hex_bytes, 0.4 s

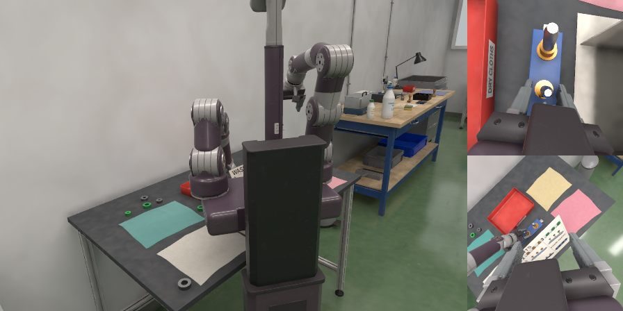R 212 294 1360, -11 84 53, 98 1 20, 94. L 27 723 1424, 39 86 34, 66 0 -75, 49. Base. Camera 761, -1 34 94, 100 4 0

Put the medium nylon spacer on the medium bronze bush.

8008008008008008000008357FD7A0800800800706800800800
